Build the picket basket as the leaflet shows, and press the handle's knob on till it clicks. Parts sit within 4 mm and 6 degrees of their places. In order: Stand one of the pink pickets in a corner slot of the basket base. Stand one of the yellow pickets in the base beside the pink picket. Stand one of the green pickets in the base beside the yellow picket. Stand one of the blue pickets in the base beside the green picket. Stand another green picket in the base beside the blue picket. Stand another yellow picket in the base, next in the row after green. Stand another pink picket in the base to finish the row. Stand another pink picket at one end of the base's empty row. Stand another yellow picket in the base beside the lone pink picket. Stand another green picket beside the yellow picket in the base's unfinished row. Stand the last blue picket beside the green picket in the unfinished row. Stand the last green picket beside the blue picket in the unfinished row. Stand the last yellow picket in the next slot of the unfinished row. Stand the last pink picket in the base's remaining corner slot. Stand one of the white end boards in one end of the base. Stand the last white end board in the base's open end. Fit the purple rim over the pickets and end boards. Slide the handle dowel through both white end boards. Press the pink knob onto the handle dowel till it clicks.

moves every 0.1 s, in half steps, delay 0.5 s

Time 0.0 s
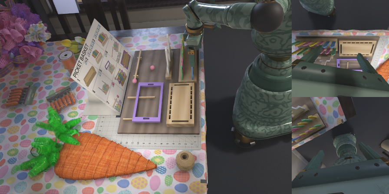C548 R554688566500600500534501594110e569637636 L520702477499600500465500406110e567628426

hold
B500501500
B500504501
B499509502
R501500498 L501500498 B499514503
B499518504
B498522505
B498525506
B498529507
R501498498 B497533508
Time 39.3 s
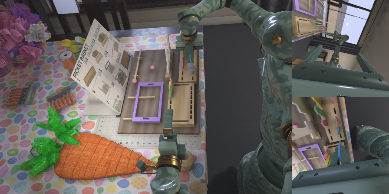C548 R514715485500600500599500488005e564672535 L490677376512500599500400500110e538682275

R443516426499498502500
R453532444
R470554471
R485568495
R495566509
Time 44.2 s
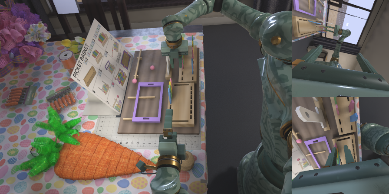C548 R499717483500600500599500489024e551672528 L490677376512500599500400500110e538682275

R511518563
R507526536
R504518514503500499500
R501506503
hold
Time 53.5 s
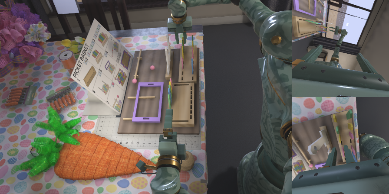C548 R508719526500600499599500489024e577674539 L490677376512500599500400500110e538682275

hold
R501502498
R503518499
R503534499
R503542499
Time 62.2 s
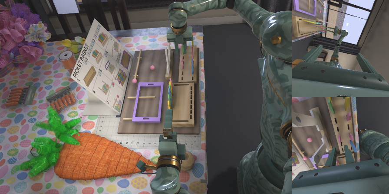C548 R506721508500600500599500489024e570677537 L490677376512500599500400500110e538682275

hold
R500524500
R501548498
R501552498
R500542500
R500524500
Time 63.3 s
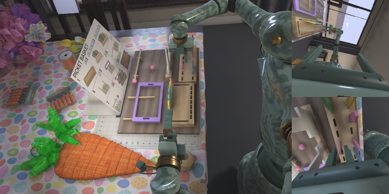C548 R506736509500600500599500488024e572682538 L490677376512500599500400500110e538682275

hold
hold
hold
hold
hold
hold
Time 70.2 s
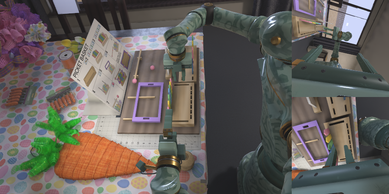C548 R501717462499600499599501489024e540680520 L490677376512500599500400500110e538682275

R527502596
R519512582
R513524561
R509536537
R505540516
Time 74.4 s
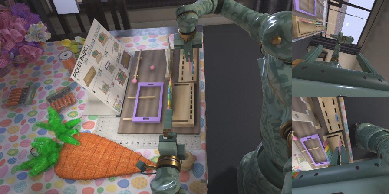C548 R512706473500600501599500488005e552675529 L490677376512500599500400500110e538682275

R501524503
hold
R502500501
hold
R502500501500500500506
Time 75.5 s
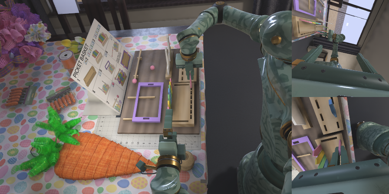C548 R512729472500600500599500488005e554687529 L490677376512500599500400500110e538682275

R500516500
hold
hold
R502500501500500500519
hold
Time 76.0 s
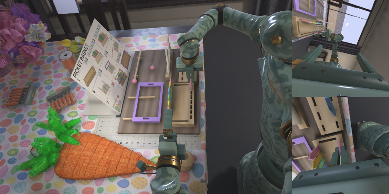C548 R512734471500600500599500488005e554689529 L490677376512500599500400500110e538682275

hold
hold
R501494498
R500470500
R502442501
R503426505
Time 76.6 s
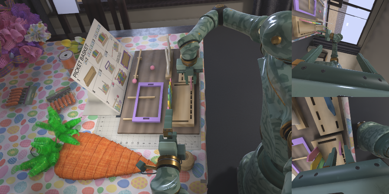C548 R512736471500600500599500488024e554690529 L490677376512500599500400500110e538682275

R504424514
R505444535
R507468559
R512486582
R516496596
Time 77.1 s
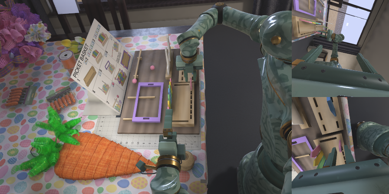C548 R512729471500600500599500488024e553687529 L490677376512500599500400500110e538682275

R516500603
R516500603
R516500603
R516498603
R516498603
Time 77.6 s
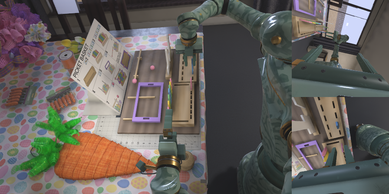C548 R514717484500600500599500488024e562679534 L490677376512500599500400500110e538682275

R515500600
R513506593
R513514580
R508528551
R504536525
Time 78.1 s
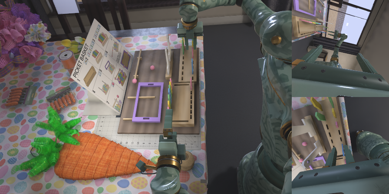C548 R518717512500600499599500488024e583677540 L490677376512500599500400500110e538682275

R502524507
hold
hold
hold
hold
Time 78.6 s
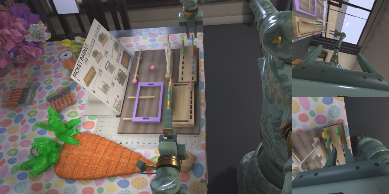C548 R522720535500600499599500488024e593676541 L490677376512500599500400500110e538682275

R500516500
R500534500
R501544498
R503544499
R503538499
R501530498
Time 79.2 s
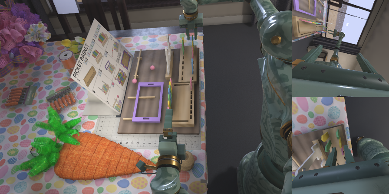C548 R522723535500600500599500488024e593676541 L490677376512500599500400500110e538682275

R500516500
hold
hold
R502498501500500500476
hold
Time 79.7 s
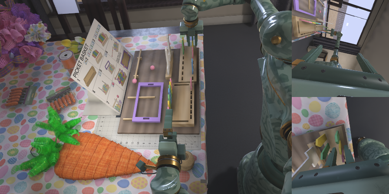C548 R522734535500600500599500488024e593677541 L490677376512500599500400500110e538682275

hold
hold
R501500498
hold
hold
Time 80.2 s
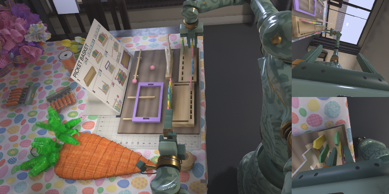C548 R522736535500600500599500488007e593678541 L490677376512500599500400500110e538682275

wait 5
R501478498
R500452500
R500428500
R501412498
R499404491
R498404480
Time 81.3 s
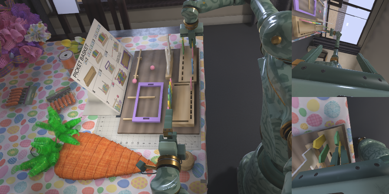C548 R522736535500600500599500488005e593678541 L490677376512500599500400500110e538682275

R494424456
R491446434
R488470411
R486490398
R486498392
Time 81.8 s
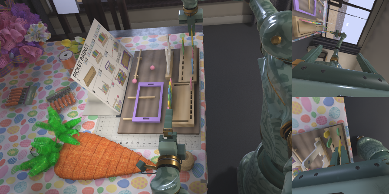C548 R522714534500600500599500488006e592676541 L490677376512500599500400500110e538682275

R486500392
R486500392
R486500392e427494478
R486500392
R485500394
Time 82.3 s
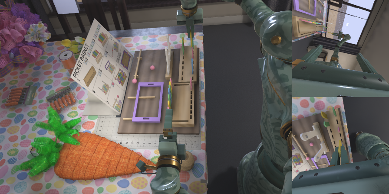C548 R518704512500600501599500488005e581675540 L490677376512500599500400500110e538682275

R486506396e418500455
R487516401
R491534421
R494556447
R496578480
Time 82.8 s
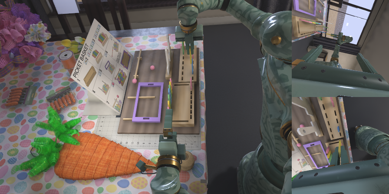C548 R514704483500600501599500488005e561675534 L490677376512500599500400500110e538682275

R499590502499498502500
R502576511
R503552509
R503528505
hold
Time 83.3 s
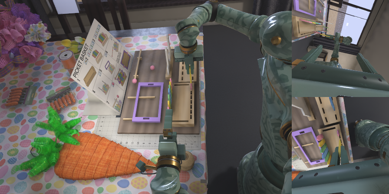C548 R511714462501600500599499488005e543679523 L490677376512500599500400500110e538682275

hold
hold
hold
hold
hold
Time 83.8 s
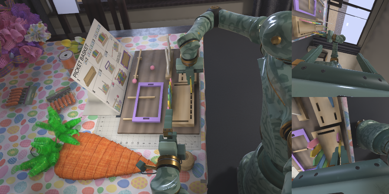C548 R512729464500600500599500489005e547689525 L490677376512500599500400500110e538682275

hold
R500504500500500500506
R498512499
R498516499
R500516500
R503520499
R502524501
R502516501
hold
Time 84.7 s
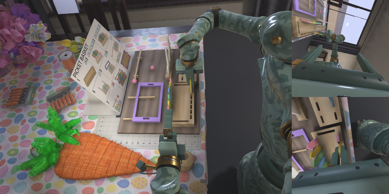C548 R511731464500600500599500489005e547690525 L490677376512500599500400500110e538682275

hold
hold
R500498500500500500519
hold
hold
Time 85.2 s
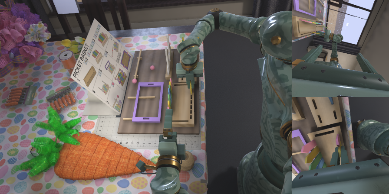C548 R511736464500600500599500489005e548692525 L490677376512500599500400500110e538682275

hold
R500484500
R500460500
R501438503e492474499
R502426507
R502434520
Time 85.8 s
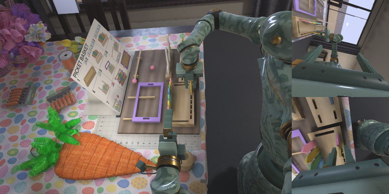C548 R511735464500600500599500489024e548692525 L490677376512500599500400500110e538682275

R500454538
R499476561
R500490582
R500498595
R498498599
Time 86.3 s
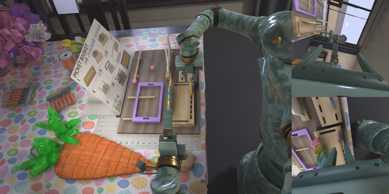C548 R511723465500600500599500489024e547687525 L490677376512500599500400500110e538682275

R498498599
R499500597
R499500597
R498500599
R497500596502502501500
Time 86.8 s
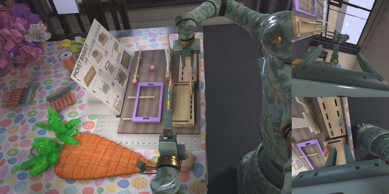C548 R511717483500600500599500489024e559680533 L490677376512500599500400500110e538682275

R497498596
R498500594
R500504589
R500512570
R498524544
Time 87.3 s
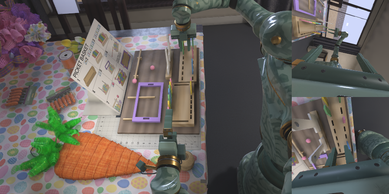C548 R510717510500600500599500489024e575678538 L490677376512500599500400500110e538682275

R498524518
R500510506500500500500
hold
hold
hold
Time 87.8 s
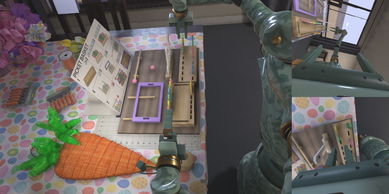C548 R510718534500600500599500488024e580677540 L490677376512500599500400500110e538682275

hold
R501520498
R501540498
R500550500
R500550500
R503544499
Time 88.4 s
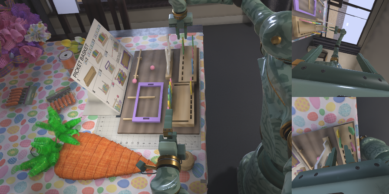C548 R510721537500600500599500488024e581678540 L490677376512500599500400500110e538682275

R503536499
R502520501
R500506500
hold
R500498500500500500476
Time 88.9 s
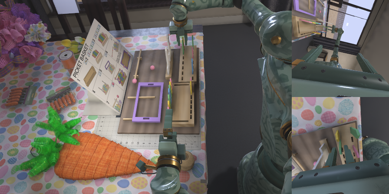C548 R509733537500600500599500488024e581680540 L490677376512500599500400500110e538682275

hold
hold
hold
hold
hold
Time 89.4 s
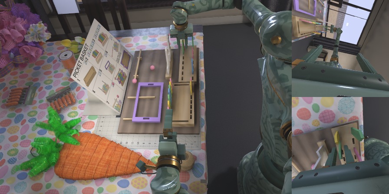C548 R509737537500600500599500488023e581681540 L490677376512500599500400500110e538682275

R503476499
R503452499
R500430500
R500416500
R500406494
R501406484
R501420460
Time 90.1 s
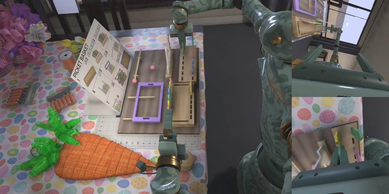C548 R509735537500600500599500488005e581681540 L490677377512500599500400500110e538682275

R500442437
R501470416
R502488401
R503496398
R503500396
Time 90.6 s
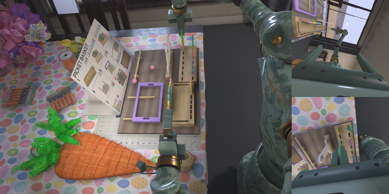C548 R509712535499600500599500488005e579676539 L490677376512500599500400500110e538682275

R502500393
R502500395e446498480
R502500393
R502500393
R502502395e432498464
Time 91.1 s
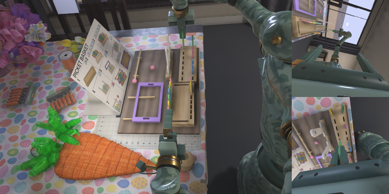C548 R510704512500600500599500488005e572674538 L490677376512500599500400500110e538682275

R502502395e430496457
R502506395
R503518404
R501540427
R503560454
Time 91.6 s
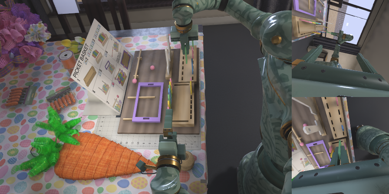C548 R510704483500600501599500488005e557674532 L490677376512500599500400500110e538682275

R502578482
R503586503
R502572511e520550511
R503550509
R503526505
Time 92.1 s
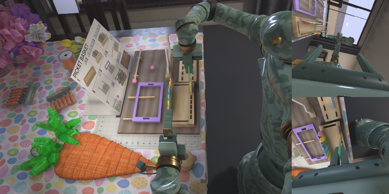C548 R510708458500600501599500488005e539677519 L490677376512500599500400500110e538682275

hold
hold
hold
R499504497500498500506
R499512497
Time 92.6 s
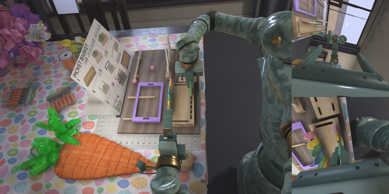C548 R510728457500600500599500488005e541690520 L490677377512500599500400500110e538682275

R500516500
R500516500
R500520500
R500524500
R502516501
hold
